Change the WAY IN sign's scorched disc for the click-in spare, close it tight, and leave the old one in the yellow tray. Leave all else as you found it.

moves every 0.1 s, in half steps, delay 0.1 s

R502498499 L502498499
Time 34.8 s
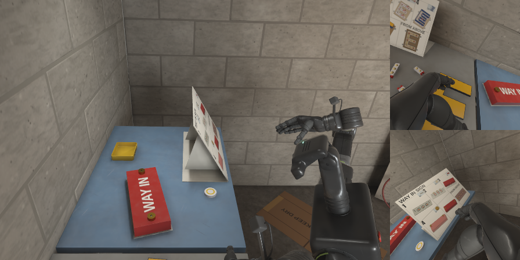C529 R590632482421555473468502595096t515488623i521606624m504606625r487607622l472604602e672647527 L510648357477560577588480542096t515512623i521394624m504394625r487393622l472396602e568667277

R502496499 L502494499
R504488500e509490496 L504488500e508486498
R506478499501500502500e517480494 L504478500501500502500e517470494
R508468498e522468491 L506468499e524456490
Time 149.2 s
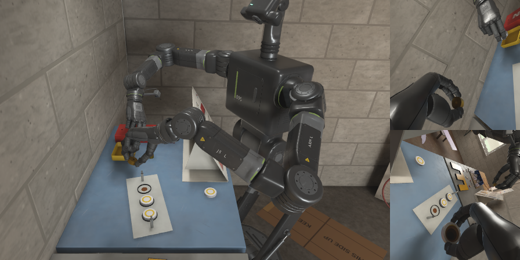C529 R440643494470594483542497409040t515519624i524574625m506573625r490543557l478542551e468585595 L456618417457590489578530445018t515471624i524438625m506437624r490457556l478458551e561611378

R469534583478568499500
R472544576482562499500
R477546567485556499500
R477548563485552499500
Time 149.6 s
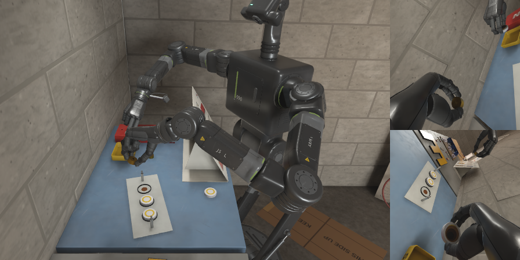C529 R433649511462591485497483402040t515519624i524574625m506573625r490543557l478541551e481587610 L456617417457590489578530445018t515471624i524438625m506437625r490457556l478458551e560611378

R476552560486552497500e533524523
R478552557486548497500e525526516
R479548552488542498500
R483538541489534499500
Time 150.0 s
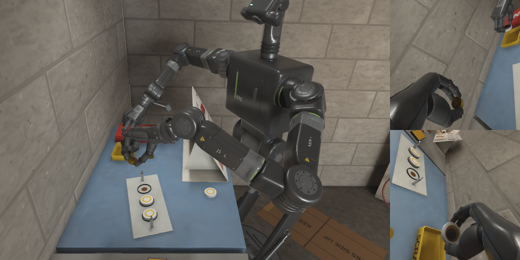C529 R429659523460591490463474411040t515519624i524574625m506573625r490543557l478541551e487591615 L456617417457590489578530445018t515471624i524438625m506437625r490457556l478458551e560611378

R490522522
hold
R503498499500502500500
hold
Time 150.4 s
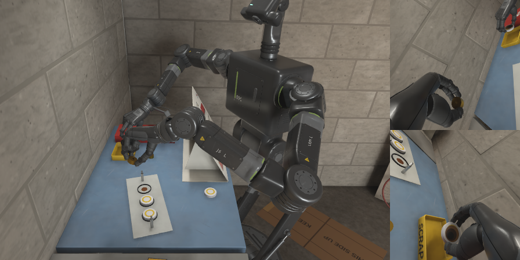C529 R426665529459591492450470418040t515519624i524574625m506573625r490543557l478541551e489592615 L456617417457590489578530445018t515471624i524438625m506437625r490457556l478458551e560611378

hold
hold
hold
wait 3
R496504498502500492500t502532491r499500499
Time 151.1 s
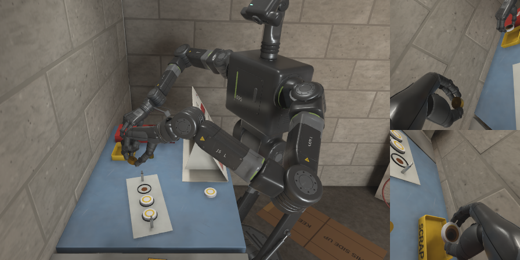C529 R426665529459591492450470419040t515519624i524574625m506573625r490543557l478541551e489592615 L456617417457590489578530445018t515471624i524438625m506437625r490457556l478458551e560611378

R492510498504498484500
R486516497506496476500
R484518496506496472500 Lt502481494i497510496m500509496
R484520496507496470500
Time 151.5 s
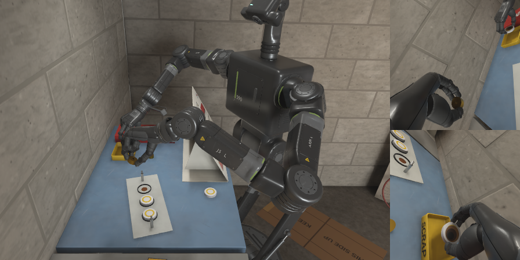C529 R424668529470595494448479417040t515519624i524574625m506574625r489543556l478541551e486593614 L456617417457590489578530445018t515471624i524438625m506437625r490457556l478458551e560611378

R484520496507496470500
R486520497507496470500
R486524497506496472500
R491536495505498478500
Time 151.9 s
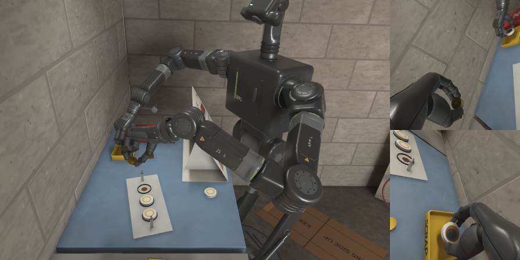C529 R422673528490600498447493415040t515519624i524574625m506574625r489543556l478541551e480593608 L456617417457590489578530445018t515471624i523438625m506437624r490457556l478458551e560611378

R495548497503498486500
R501548498502500492500
R502536501
R504518500500500500500
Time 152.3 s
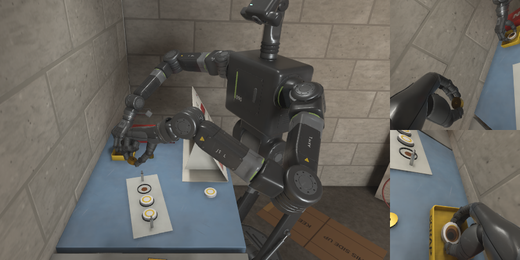C529 R420682528500600500448500415040t515519624i524574625m506574625r489543556l478541551e476597603 L456617417457590489578530445018t515471624i523438625m506437624r490457556l478458551e560611378

hold
R503500499
hold
hold
Rt501517497i499492499m500492498
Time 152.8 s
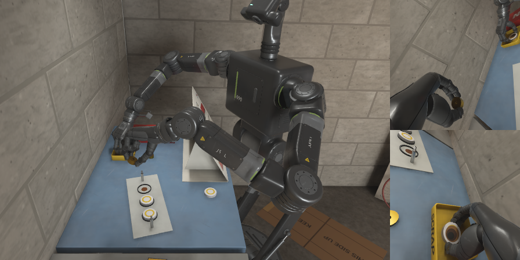C529 R421683528500600500448500415040t514519624i524574625m506573625r489543556l478541551e475598602 L456617416457590489578530445018t515471624i523438625m506437624r490457556l478458551e560611378

Rt500501500i500500501m500499500
Rt500499500i500501500m500501500
Rt500499500i500502500m500502500
Rt500499500m500502500
Rt500498500i500503500m500503500
Rt500495500i500505500m500505500r500498503l500499501
Rt500496500i500506500m500505500r501497504l501498505
Rt501497500r501498506l500499504
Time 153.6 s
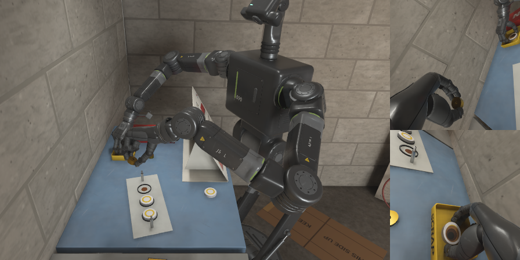C529 R420683528500600500448500415050t514514625i524579625m506579625r490542558l478541552e475598602 L456617416457590489578530445018t515471624i523438625m506437624r490457556l478458551e560611378

Ri499503500m500503500l501499503
R503498499l500500502
Rt500502500i499500500m501500500r500500504l501499504
R503484499t501509499i500496499m500496499r500500502l501500503
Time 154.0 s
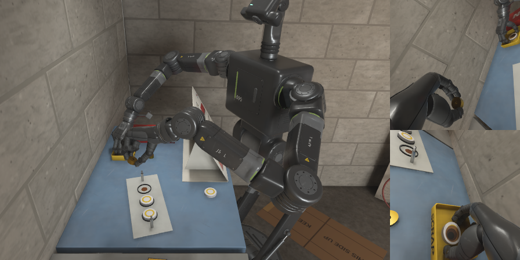C529 R420683528500600500448500415055t515513624i523583625m506582625r490540563l478539556e475598602 L456617417457590489578530445018t515471624i523438625m506437624r490457556l478458551e560611378

R503458499t501519497i500491499m500491498r500501499l501500499
R503432499498500508500t502526495i500487499m499487498r500500497
R506418501496500520500t499493501i501501501m500502501r500500502l500500501
R523428483495486529500r500500502l500500502
